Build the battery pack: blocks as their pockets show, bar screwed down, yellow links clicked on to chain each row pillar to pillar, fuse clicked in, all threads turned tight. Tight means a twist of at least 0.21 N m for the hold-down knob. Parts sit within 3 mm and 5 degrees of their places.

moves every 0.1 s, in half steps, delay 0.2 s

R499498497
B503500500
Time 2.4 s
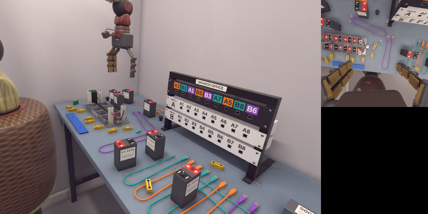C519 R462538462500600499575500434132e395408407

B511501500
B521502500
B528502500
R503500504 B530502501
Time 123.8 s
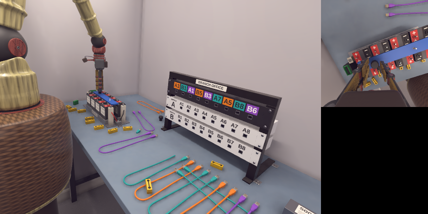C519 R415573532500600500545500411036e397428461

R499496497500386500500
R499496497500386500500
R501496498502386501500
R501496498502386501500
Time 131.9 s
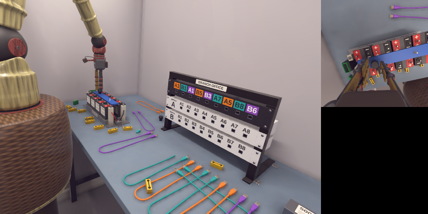C519 R415574532500600500554500416036e397428461

R501496498500386500500
R499496497501386498500
R499496497501386498500
R500496496500386500500
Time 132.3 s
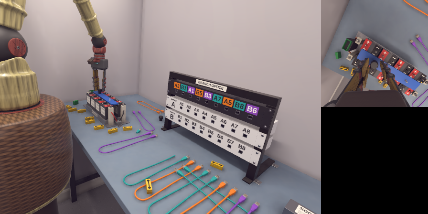C519 R415574532500600499598500481036e397429461

R500498496500386500500
R501498498502386501500
R499496497502384501500
R499496497500384500500
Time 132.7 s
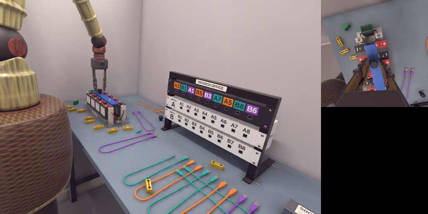C519 R415574532500600500582500557036e397428461

R500496496501386498500
R499496497501386498500
R499496497500386500500
R499496497500386500500
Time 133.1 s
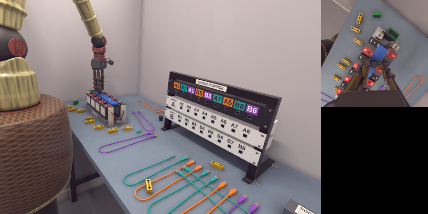C519 R415574532500600500515500599036e397428461

R502498497500386500500
R502496497500386500500
R502496497500410500500
R499496497502452501500
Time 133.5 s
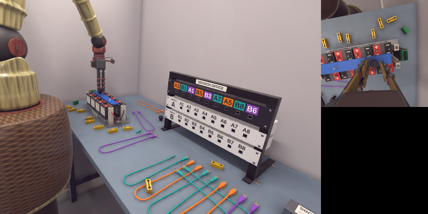C519 R415574532500600499439501579036e397428461

hold
hold
R501496498500500500477
hold
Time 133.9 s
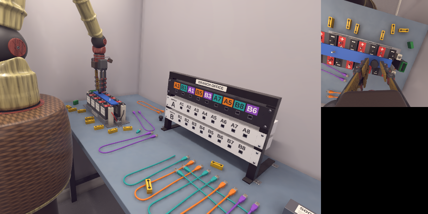C519 R415574532500600500417500556036e397428461

hold
hold
R500496496
hold
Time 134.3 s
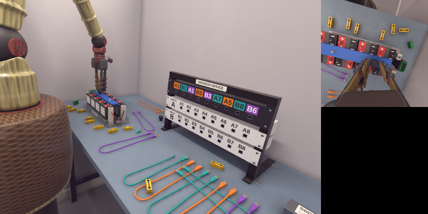C519 R415574532500600500417500556034e397429461

hold
hold
hold
hold
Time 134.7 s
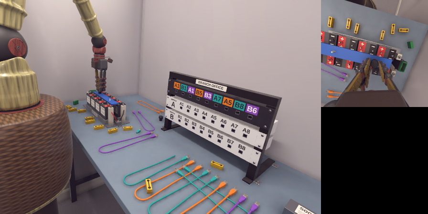C519 R415574532500600500417500556026e397428461

R500496496500526500500
R500496496500568500500
R500496496500600500500
R499496497500612500500
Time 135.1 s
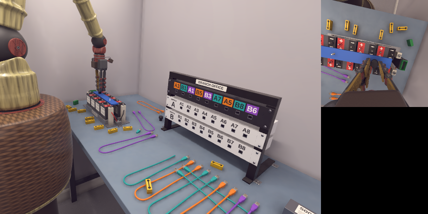C519 R415574532500600500425500566026e397428461

R499496497500614500500
R499496497500614500500
R498496499500616500500
R498496499499616502500
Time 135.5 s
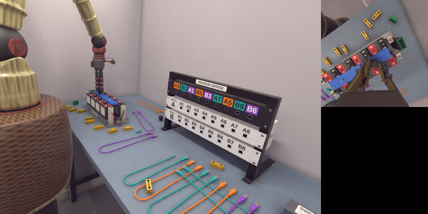C519 R415574532500600500493500600026e397428461

R498496499499614502500
R499496502499614502500
R499496502499614502500
R499496502502616501500
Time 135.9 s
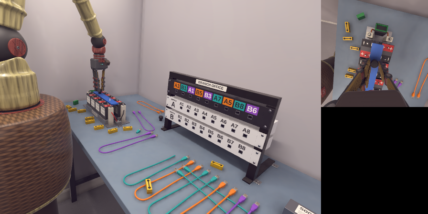C519 R415574532501600500567500574026e397428461

R501496503502616501500
R501496503502614501500
R503496504502614501500
R503496504502614501500
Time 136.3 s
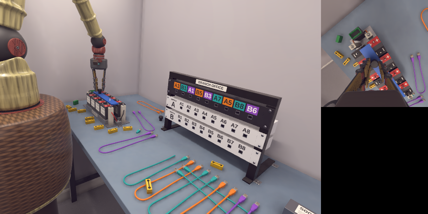C519 R414574531500600499600500502026e397429461

R503496504503616499500
R505496503503616499500
R505496503503616499500
R505496503501614498500
